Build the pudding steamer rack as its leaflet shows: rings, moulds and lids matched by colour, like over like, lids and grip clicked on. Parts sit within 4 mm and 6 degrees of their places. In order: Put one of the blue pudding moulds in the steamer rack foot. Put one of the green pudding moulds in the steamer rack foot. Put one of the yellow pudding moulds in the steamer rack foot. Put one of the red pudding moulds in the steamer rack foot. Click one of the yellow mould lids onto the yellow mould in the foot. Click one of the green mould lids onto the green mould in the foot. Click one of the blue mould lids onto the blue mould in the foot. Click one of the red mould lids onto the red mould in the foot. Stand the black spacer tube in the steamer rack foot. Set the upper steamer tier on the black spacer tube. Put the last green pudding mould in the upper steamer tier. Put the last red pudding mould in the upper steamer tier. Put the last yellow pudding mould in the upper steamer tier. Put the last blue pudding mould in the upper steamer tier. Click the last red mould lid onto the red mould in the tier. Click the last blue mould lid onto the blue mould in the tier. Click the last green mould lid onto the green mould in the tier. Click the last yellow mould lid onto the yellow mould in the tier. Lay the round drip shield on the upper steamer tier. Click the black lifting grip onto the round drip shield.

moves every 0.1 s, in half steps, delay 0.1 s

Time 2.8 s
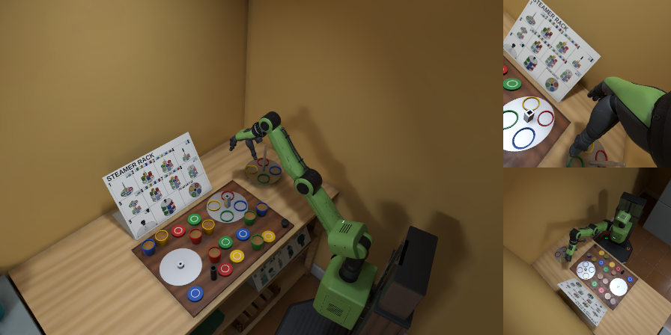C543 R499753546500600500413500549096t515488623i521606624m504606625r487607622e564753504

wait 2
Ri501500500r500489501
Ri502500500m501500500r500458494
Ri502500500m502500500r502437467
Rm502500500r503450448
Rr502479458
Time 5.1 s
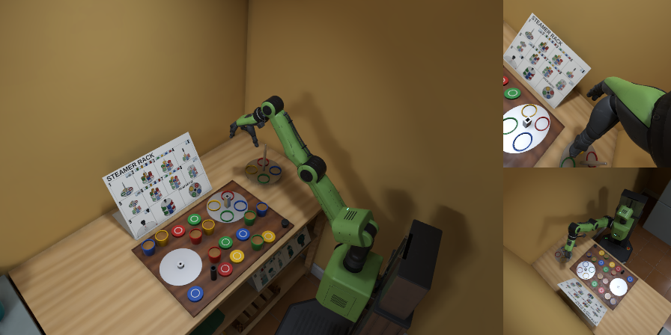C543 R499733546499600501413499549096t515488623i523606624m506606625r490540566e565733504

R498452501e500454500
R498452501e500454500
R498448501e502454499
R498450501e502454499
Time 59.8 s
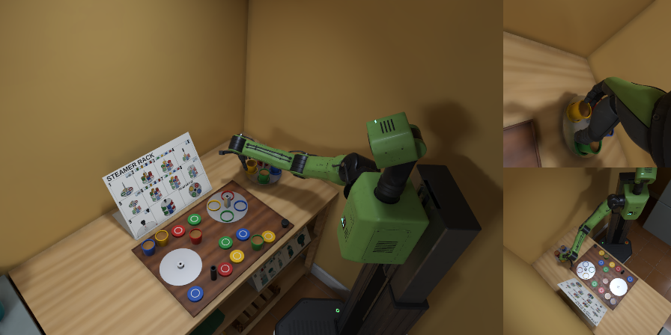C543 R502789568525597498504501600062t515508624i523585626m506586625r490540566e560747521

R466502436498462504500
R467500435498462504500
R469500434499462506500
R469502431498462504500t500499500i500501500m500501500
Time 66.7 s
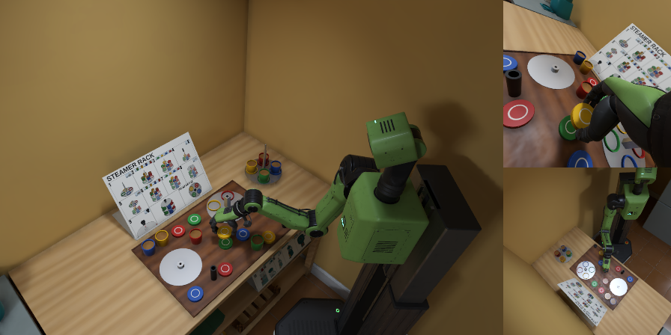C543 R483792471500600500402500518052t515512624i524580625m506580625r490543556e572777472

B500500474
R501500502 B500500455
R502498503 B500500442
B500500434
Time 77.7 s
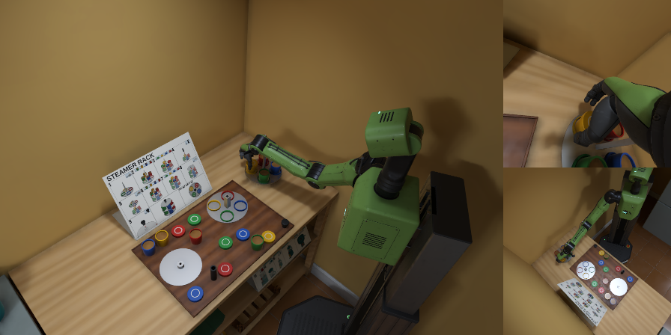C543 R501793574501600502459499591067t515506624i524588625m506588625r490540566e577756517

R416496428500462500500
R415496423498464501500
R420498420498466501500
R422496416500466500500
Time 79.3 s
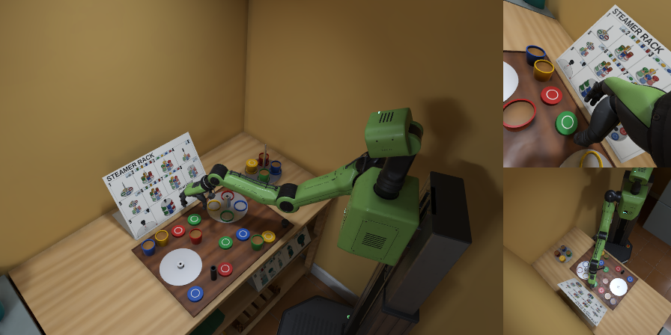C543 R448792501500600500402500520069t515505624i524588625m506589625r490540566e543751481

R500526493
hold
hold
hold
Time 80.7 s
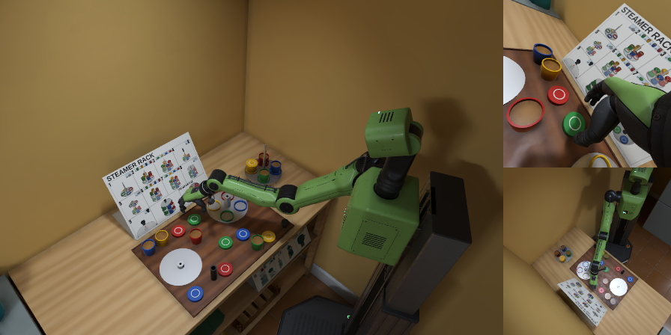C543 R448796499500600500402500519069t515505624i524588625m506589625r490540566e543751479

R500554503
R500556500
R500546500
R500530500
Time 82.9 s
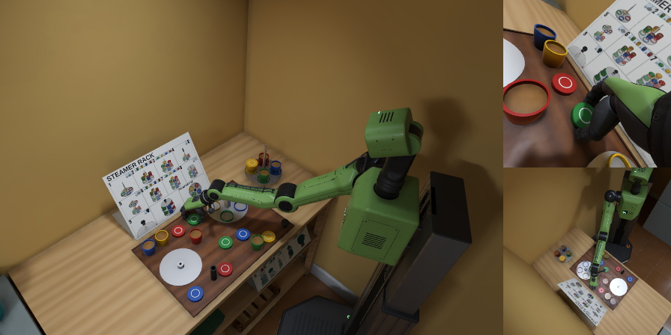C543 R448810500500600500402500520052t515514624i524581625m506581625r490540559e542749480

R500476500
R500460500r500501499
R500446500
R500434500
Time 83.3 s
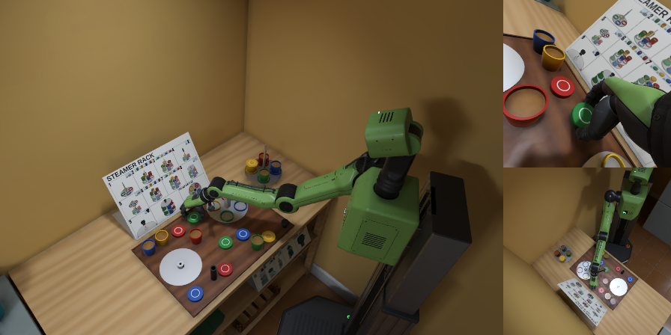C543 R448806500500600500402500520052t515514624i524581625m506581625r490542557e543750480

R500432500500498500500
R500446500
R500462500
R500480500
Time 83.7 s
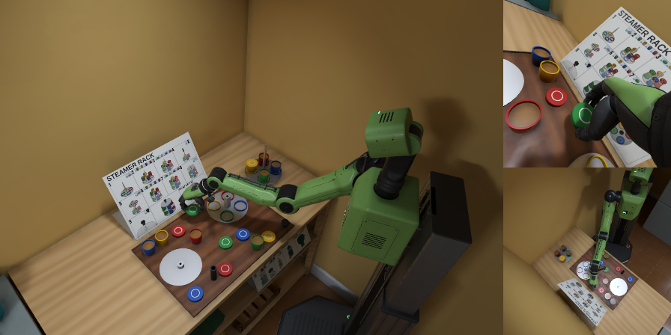C543 R448793500500600500402500519052t515514624i524581625m506581625r490542556e543750479

hold
hold
hold
B500500496
B500500486
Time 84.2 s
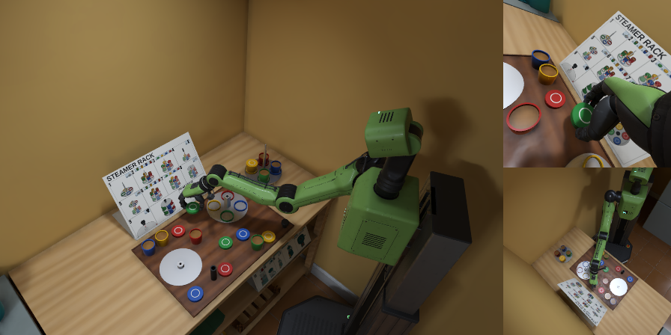C543 R448790500500600500402500519052t515514624i524581625m506581625r490542556e543750479

B500500471
R502500503 B500500456
B500500443
B500500434
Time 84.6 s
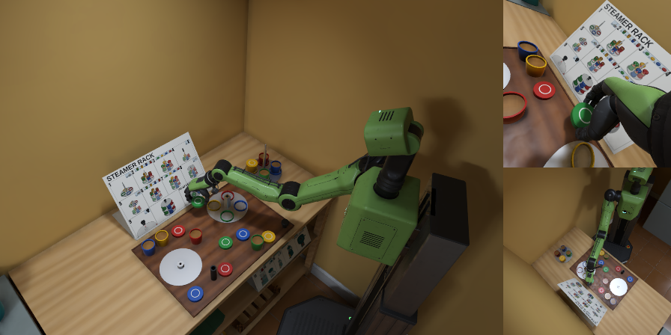C543 R454790511500600500403500526052t515514624i524581625m506581625r490542556e547750484

R500500500 B500500428
R500500500 B500500425
R501498502500500500500 B500500425
B500500429
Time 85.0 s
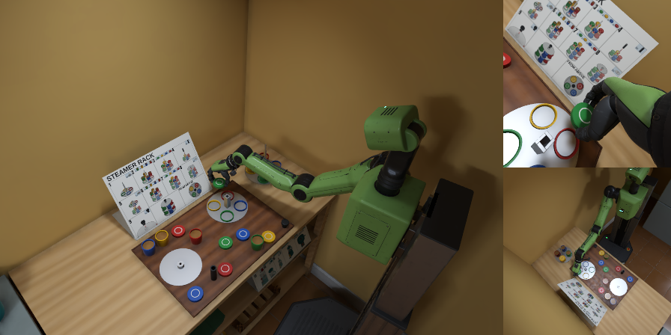C543 R476790541500600500411500545052t515514624i524581625m506581625r490542556e562750495

B500500436
R499500498 B500500447
B500500459
B500500474
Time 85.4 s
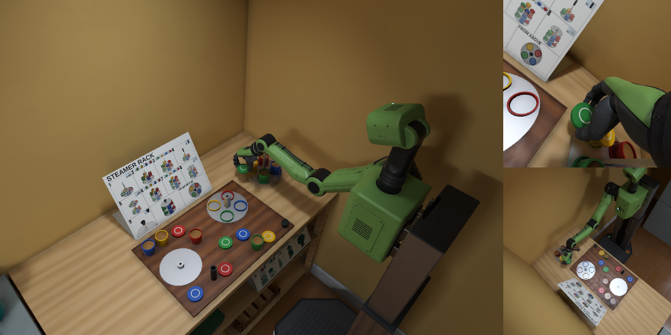C543 R502790564500600500421500561052t515514624i524581625m506581625r490542556e577750503

R499500498 B500500489
R496500498
hold
hold
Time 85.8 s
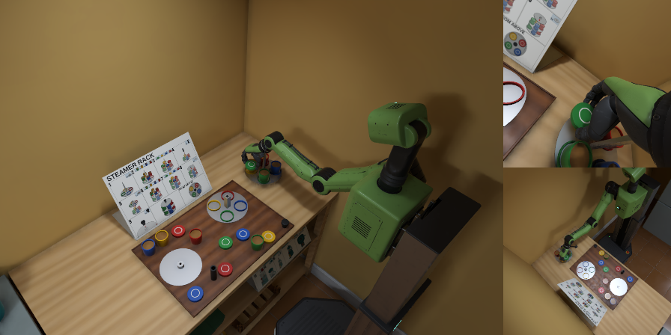C543 R509790569500600500424500565052t515514624i524581625m506581625r490542556e581750504

Rt500518497m500491499r500501499
hold
hold
R506500495
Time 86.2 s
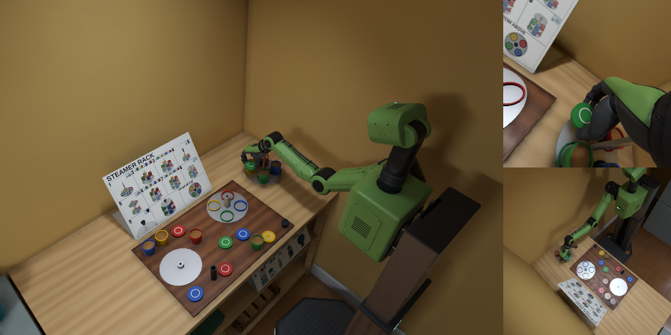C543 R508790569500600500424500565052t515514624i524581625m506581625r490543555e580750504

R516500491
R531502485500502500500
R541502482500504500500
R554506483500508500500
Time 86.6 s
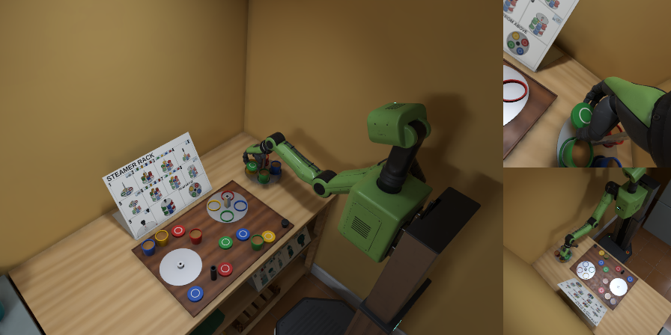C543 R511790567500600500424500565052t514514624i524581625m506581625r490543555e583753502

R559508489500510500500
R550508498499510498500
R534506505499508498500
R516504505500506500500
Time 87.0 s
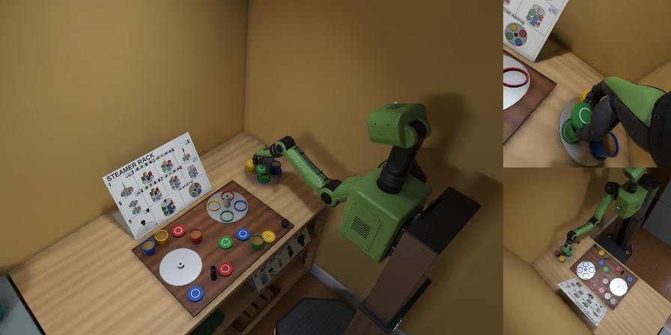C543 R523791565500600500429500570052t514514624i524581625m506581625r490543555e591761499

R504502502500502500500
hold
R500500500
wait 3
R502512499t503530494i498484498m500485497r500500501
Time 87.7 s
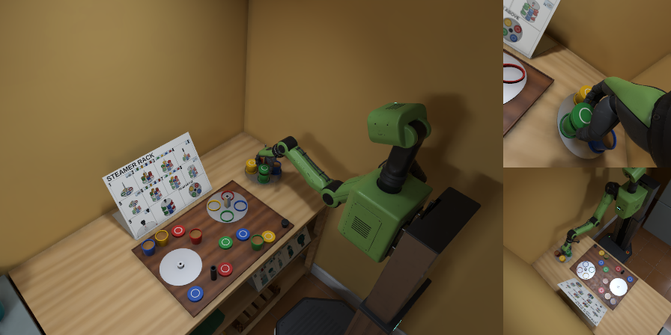C543 R525792566500600500430500571052t514514624i524581625m506581625r490543555e592762499

R502524499t505544485i498476495m499478493
R502530499t505546484i497475495m499477493
R502526499t506547483i497474495m500476493
R502518499i497474494
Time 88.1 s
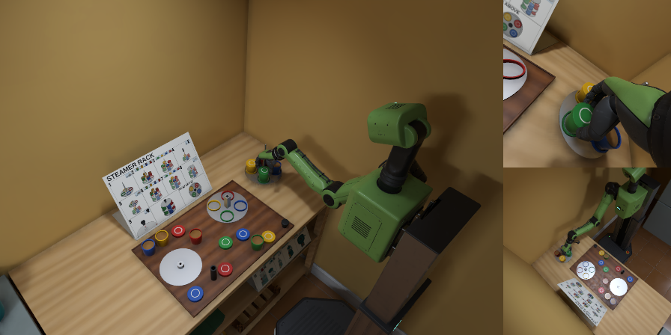C543 R525797565500600500430500571050t515515624i524580625m505581625r490543556e593763498

hold
hold
hold
R500512500
R500520500
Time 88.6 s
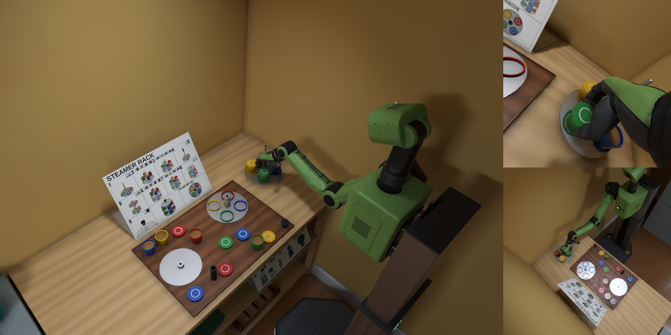C543 R525798565500600500430500572050t515515624i525580625m506581625r490543556e593763498

R500528500
R500534500
R502534499
hold
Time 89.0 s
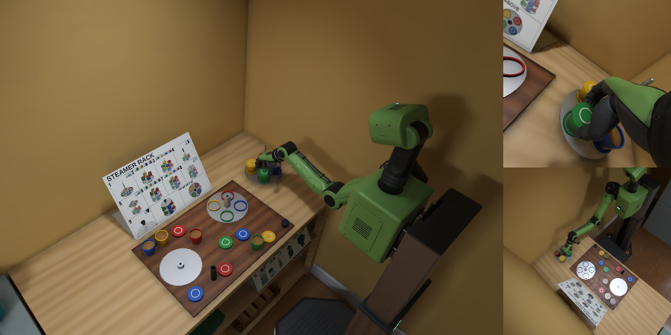C543 R525799566499600501430498572050t515514624i525579625m506580625r490543556e593763498

hold
R502518499
R503506498
R502490499
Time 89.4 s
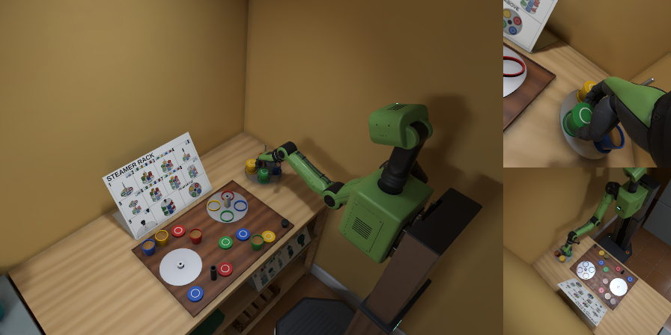C543 R525799566500600501430499572050t515514624i525579625m506580625r490543556e593763498

R502474499
R500462497
R500462497
R500480500
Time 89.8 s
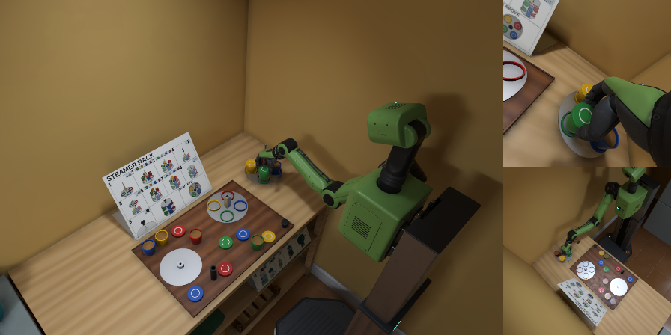C543 R525793565500600500430500571050t515514624i525579625m506580625r490543556e593763498

R498492501
hold
hold
hold
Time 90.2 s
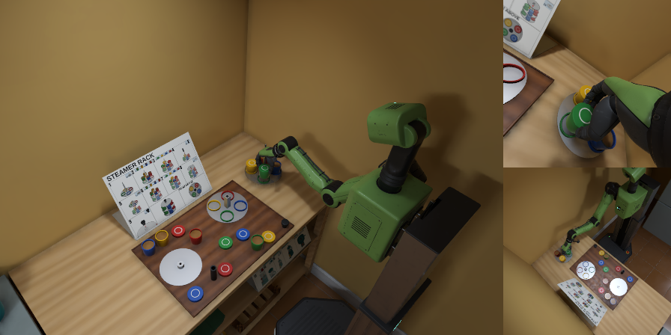C543 R525792565500600500430500571050t515514624i525579625m506580625r490543556e592762499

hold
hold
R498514501
R498528501
R499532498
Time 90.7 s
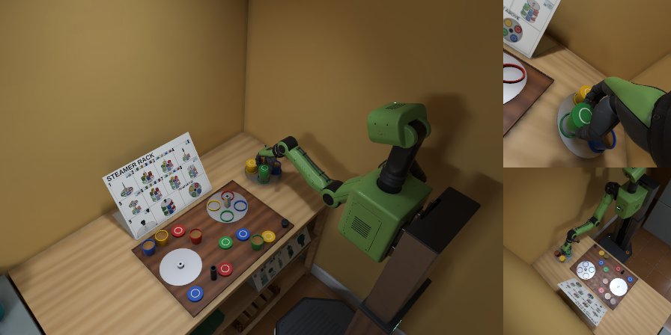C543 R525793565500600500430500571050t515514624i525579625m506580625r490543556e592762498

R499528498t503537490i498481497m500482495
R500516500t501513499i499494500m500494499
Rt500499500i500501500m500501500
Rt500498500i500502500m500502500
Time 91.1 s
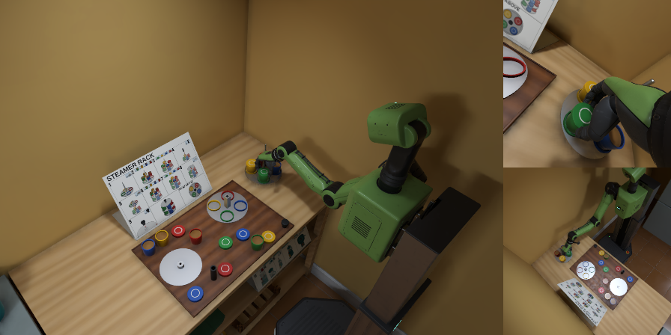C543 R525798565500600500430500571051t515513624i525580625m506580625r490543556e593763498

Rt500498500i500503500m500503500
Rt500497500i500504500m500504500
Rt500490499i499509500m500510500r500498504
Rt500493500i499506500m500506500r500499505
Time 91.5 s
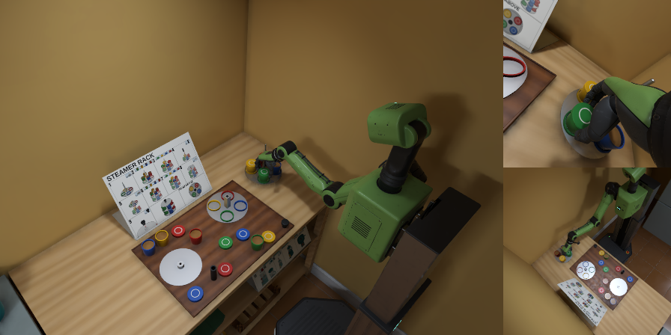C543 R525798565500600500430500571058t515510625i525583625m506583625r490543556e593763498

Rt500497500i499502500m500502500r500499505
Rt500502500r500499505
Rr500499504
Rr500499504
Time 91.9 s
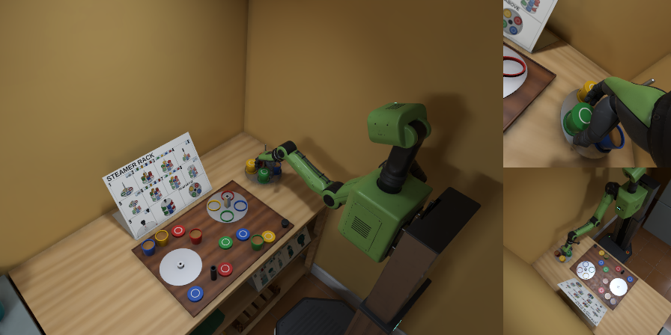C543 R525798565500600500430500571069t515504624i524588625m506589625r490541562e593763498

hold
hold
R499488498
R493474497
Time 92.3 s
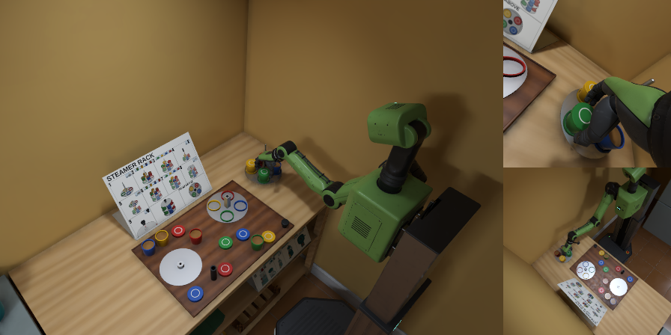C543 R525798565500600500430500571068t515505624i524588625m506588625r490540566e593763498

R474462492500492500500
R453460482500486500500
R431466473500480500500
R420476469500476500500i500501500
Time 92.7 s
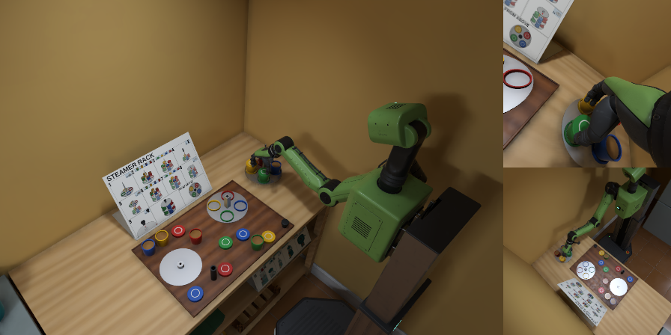C543 R518791563500600500425500567068t515505624i524588625m506588625r490540566e589760498

R419480467500476500500
R428482466500480500500
R446486473500484500500
R463490480500490500500
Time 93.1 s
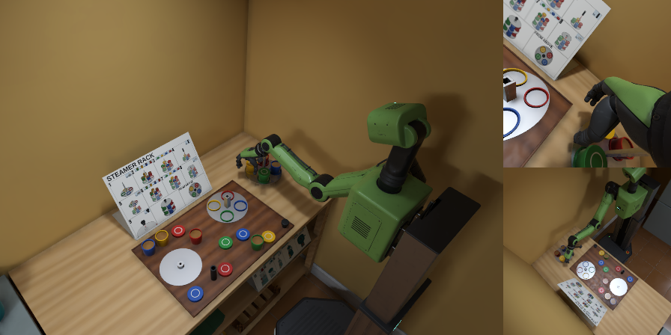C543 R503787556500600500416500554068t515505624i524589625m506588625r490540566e578753498

R482496489
hold
hold
hold
hold
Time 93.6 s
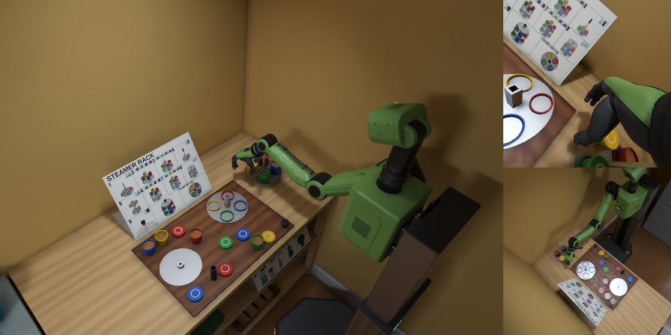C543 R499786554500600500414500551068t515505624i524589625m506588625r490540566e575750497

hold
hold
R499500498
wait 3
B496500502
B485500507
B469500513
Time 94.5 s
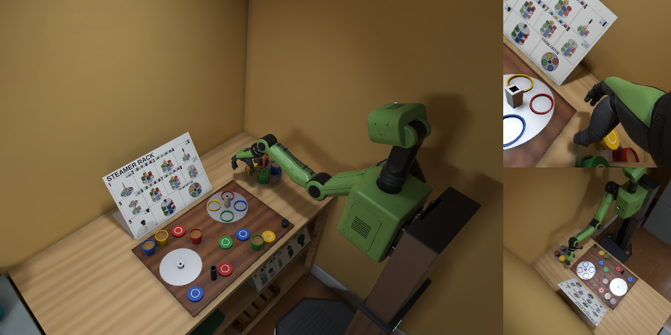C543 R499786554500600500414500551068t515505624i524589625m506588625r490540566e576750497

B455499519
B447499524
R502496496501500502500 B445499525
B448499522
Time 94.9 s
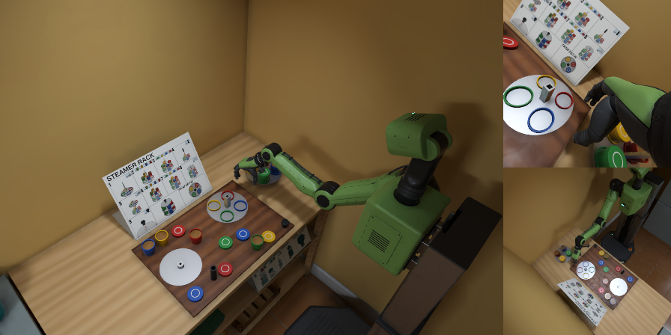C543 R504786536500600500411500546068t515505624i524589625m506588625r490540566e583750483

B458499519
B472500512
B489500505
B499500508
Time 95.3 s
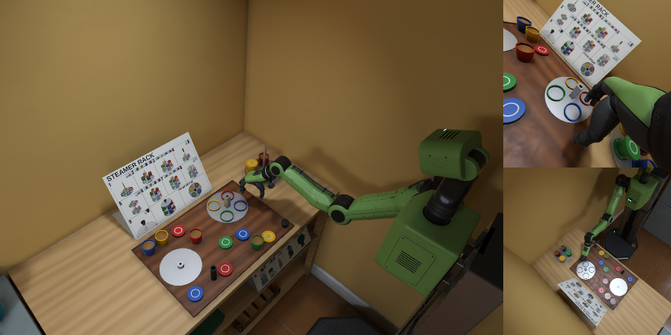C543 R510785516499600500409499542068t515505624i524589625m506588625r490540566e592750468

B501500520
B500500534
R501496494 B500500547
R499496496 B500500558
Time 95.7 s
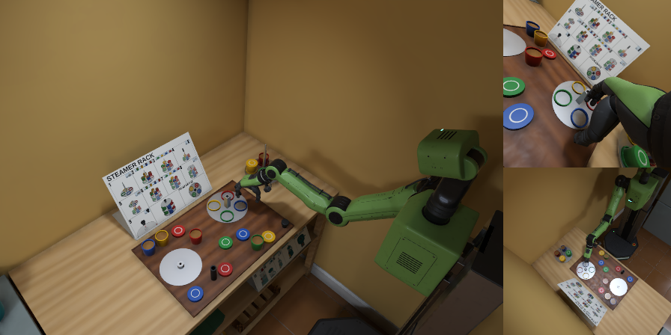C543 R504787510500600500407500537068t515505624i524589625m506588625r490540566e589750466

R497500500 B500500567
R497502500 B500500573
B500500577
B500500578
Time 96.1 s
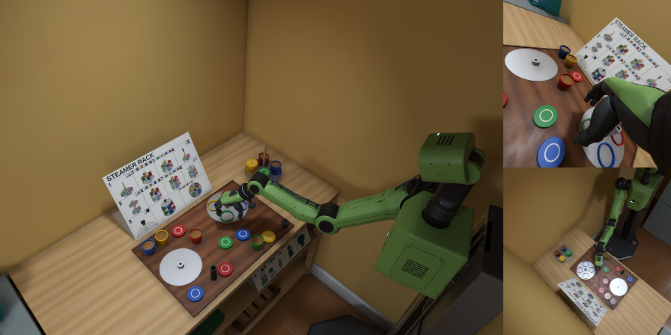C543 R484786483500600499402500519068t515505624i524589625m506588625r490540566e576750456

B500500576
B500500572
B500500566
B500500557
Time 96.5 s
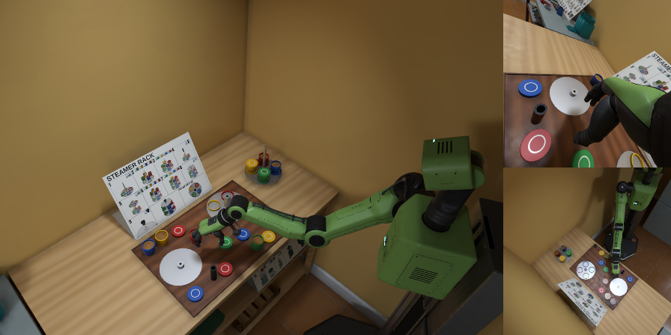C543 R469786448500600500400500496068t515505624i524589625m506588625r490540566e564750441

B500500545
R501498502 B500500532
B500500519
R501500502
